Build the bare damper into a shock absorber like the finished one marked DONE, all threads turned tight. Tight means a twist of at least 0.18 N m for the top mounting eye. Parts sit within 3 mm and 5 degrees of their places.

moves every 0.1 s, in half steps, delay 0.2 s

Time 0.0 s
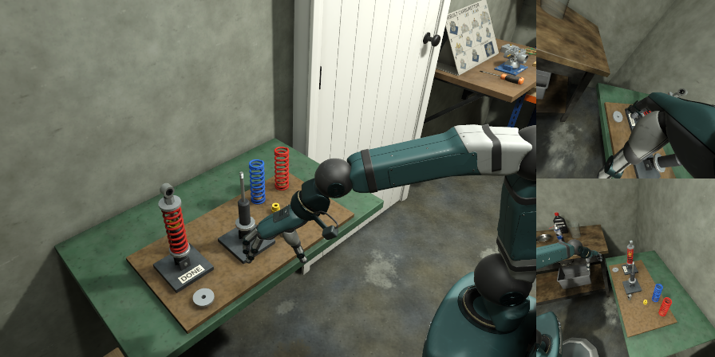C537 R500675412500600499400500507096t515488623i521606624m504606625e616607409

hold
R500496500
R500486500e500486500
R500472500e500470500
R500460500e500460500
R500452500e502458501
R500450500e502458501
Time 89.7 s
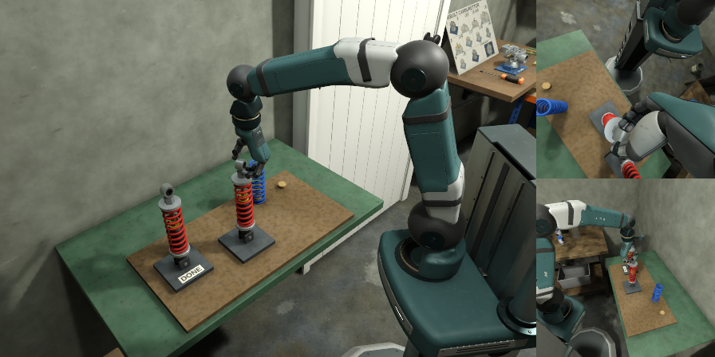C537 R480655474451580536564560453028t515523624i521565625m504568626e563575428

R500498500500504500500t501508499i499497499m500496499
R498500499500512500500t501512498i499495498m500495499
R499500498500526500500t501508499i499496499m500496499
R495500495500560500500i500495499
R492500492500592500500i500496499
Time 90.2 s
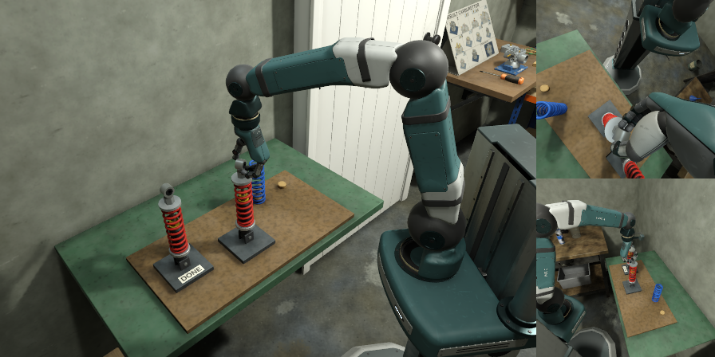C537 R480655474454580539561560448025t515525624i521564625m504567625e562575428

R489500493500606500500
R487500494500610500500
R486500498499612502500
R487500501499610502500
R489500503500610500500
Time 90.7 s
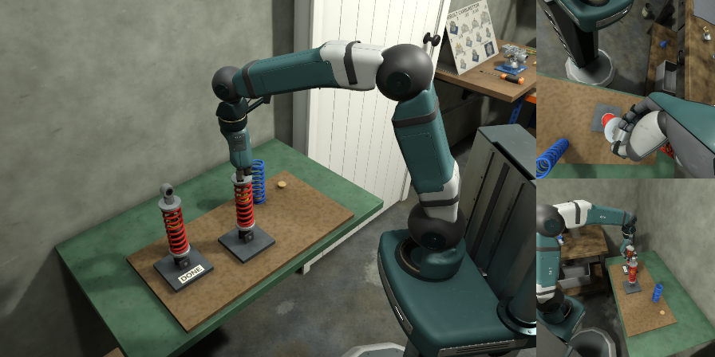C537 R479655473503580560497560420025t515525624i521563625m504567625e554578431

R488500507500610500500
R489500510499610502500
R493500511501610502500
R495500511500610500500
R496500514500610500500
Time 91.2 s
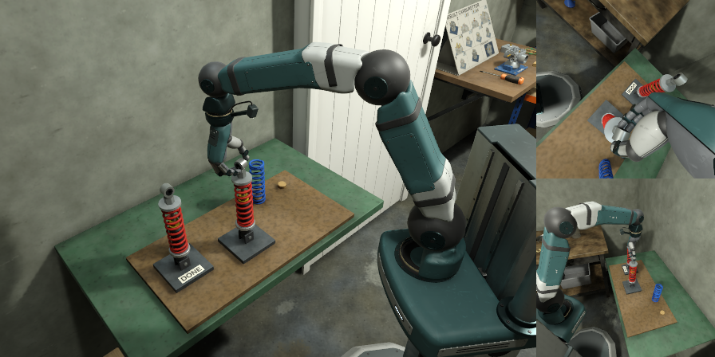C537 R478655473553580528429560463025t515525624i521563625m504567625e548582435

R500500515500610500500
R503500513500610500500
R505500512500610500500
R508500510499610502500
R510500509500610500500
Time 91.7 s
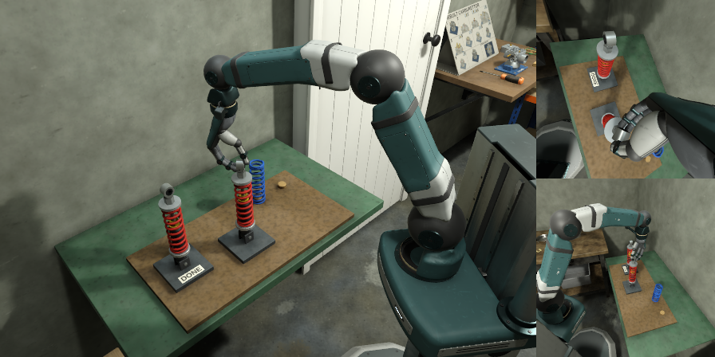C537 R478655474554580473429561535025t515525624i521563625m504567625e548583438

R511500507500610500500
R511500505500610500500
R514500502500610500500
R513500499500610500500
R513500497500608500500
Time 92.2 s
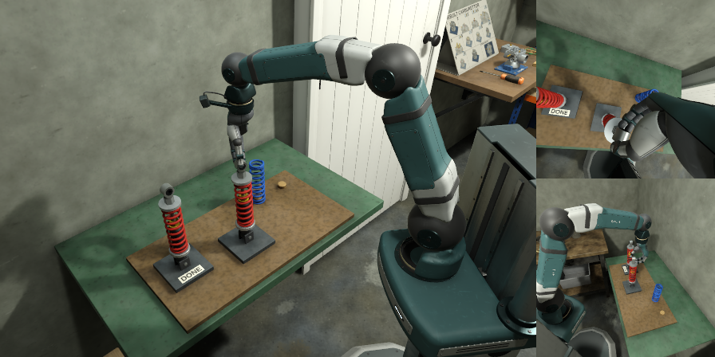C537 R478655475497580440503560580025t515525625i521563625m504567625e557578435

R512500495500610500500
R510500492498610499500
R509500490498610499500t500508498i500497499
R505500489498610499500
R503500488500610500500
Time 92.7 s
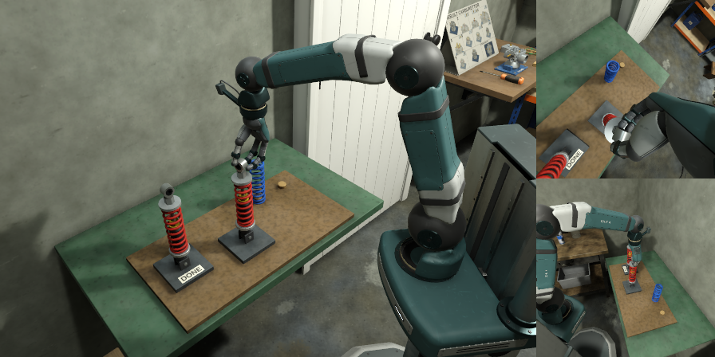C537 R480655475447580472570560537025t515525625i521563625m504567625e564575430

R501500488500602500500
R500500492500564500500
hold
hold
R500500500500500500500
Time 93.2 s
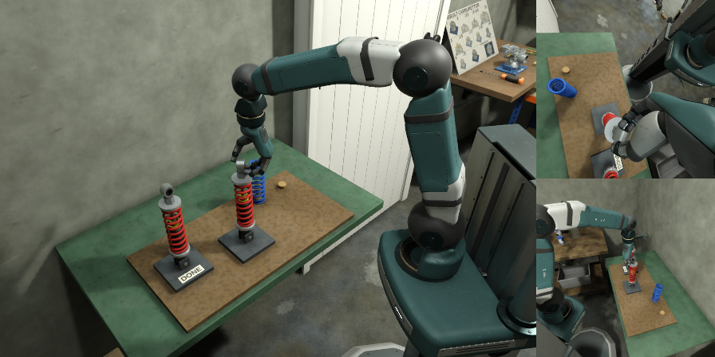C537 R480655474442580518576560476025t514525624i521563625m504567625e564575428

hold
Rt501506499i500498500m500497499
R500500500500498500500t500502500i500499500m500499500
R499500502500496500500t500499500i500501500m500501500
R501500502500490500500t500497500i500503500m500504500
R501500502500478500500t500496500i500504500m500504500
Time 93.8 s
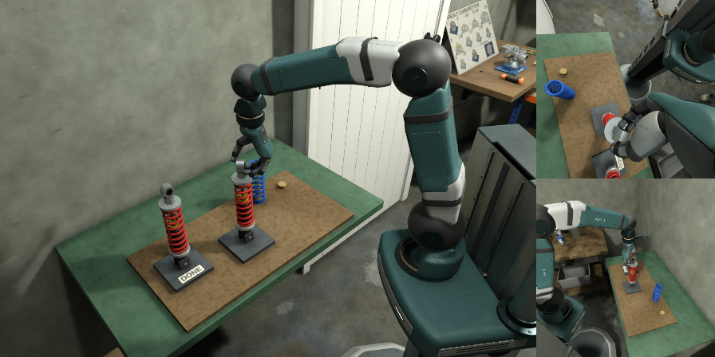C537 R480655474443580518576560476027t514524625i522564625m504568625e564575428

R500500506500442500500
R497500512500408500500t500499500i500504500
R494500513500394500500t501501500i500504500
R493500512500390500500
R491500510500390500500
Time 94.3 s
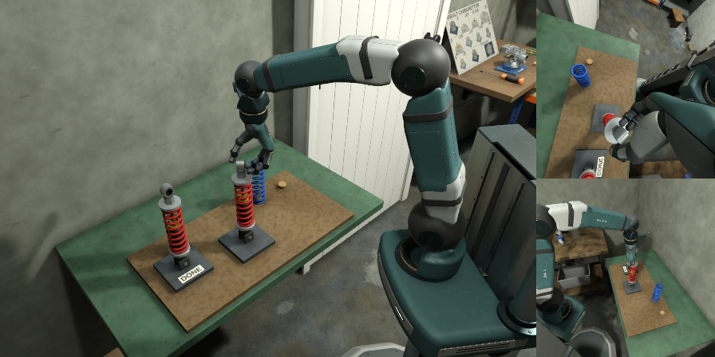C537 R480655475441580487578560517034t514521625i522569625m504571625e564575429

R490500508501390502500
R488500505501390502500
R489500501500390500500
R488500499500388500500
R486500496500390500500
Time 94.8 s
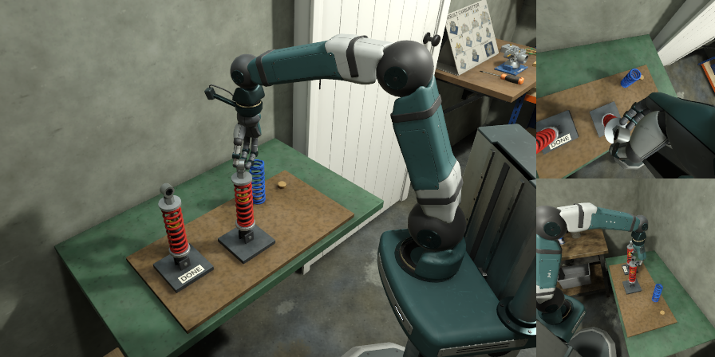C537 R479655475488580441516560578035t515522625i522571625m504571625e557578435

R487500494500390500500
R490500491500390500500
R492500490500390500500
R495500488500390500500
R497500489500390500500
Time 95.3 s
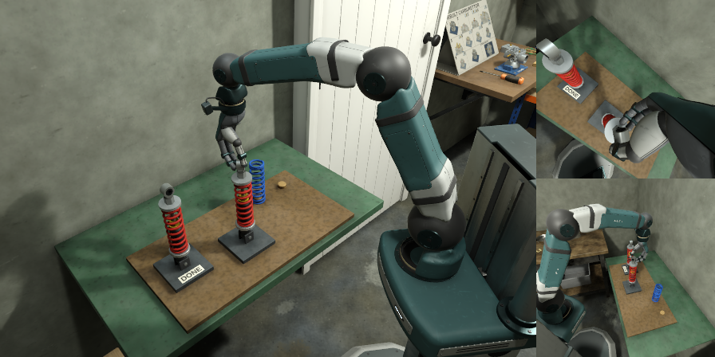C537 R478655474545580460440561553035t515522625i522571625m504571625e549582438

R499500487500390500500
R502500486500390500500
R506498487500390500500
R507500489500390500500
R509500490500390500500
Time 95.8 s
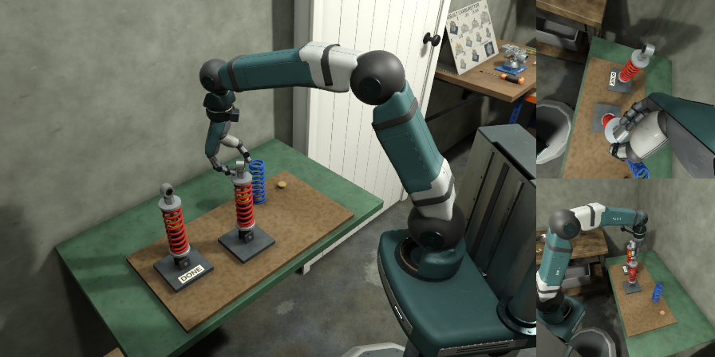C537 R478655473557580519424560474035t515522625i522571625m504571625e548582435

R510500492500390500500
R514500495500390500500
R513500499500390500500
R512498501500390500500
R512498503500390500500
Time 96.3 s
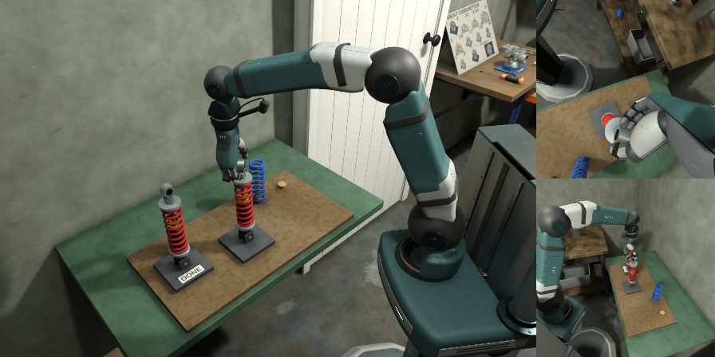C537 R479656473511580559485560422035t515522625i522571625m504571625e554578431

R511500505500398500500
R507500504500438500500
R502500501501478498500
hold
hold
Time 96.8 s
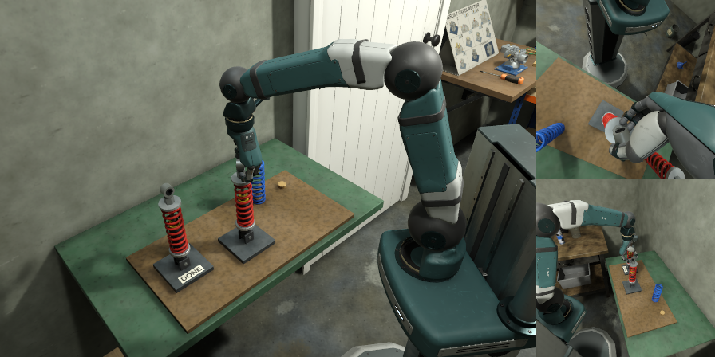C537 R480655473470580553539560430035t515522625i522571625m504571625e560576429

R500500500500502500500t500506500i499496501m500495500
R499500502500504500500
R498500501t500506500i500495500m500495500
R498500499500502500500t500499500i500493500m500499500
R498500499500504500500i500493500
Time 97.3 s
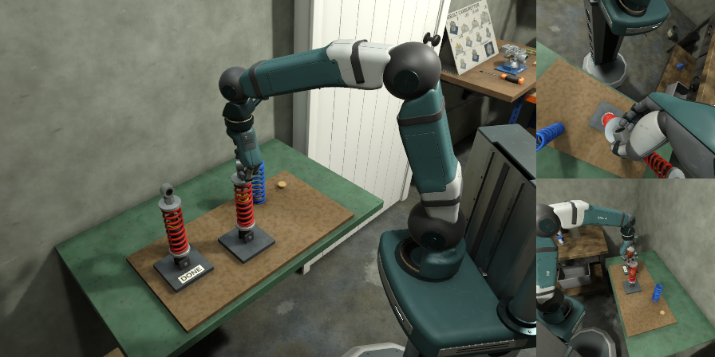C537 R480655473471580553538560430027t515525625i521567626m504568626e560576429

Rt500505499i500498499m500498499
R499500502500502500500t500511498i500496498m500497499
R499500502500504500500t501515496i499494497m500496498
R498500499500512500500t500510498i499495499m500496499
R496500499500526500500
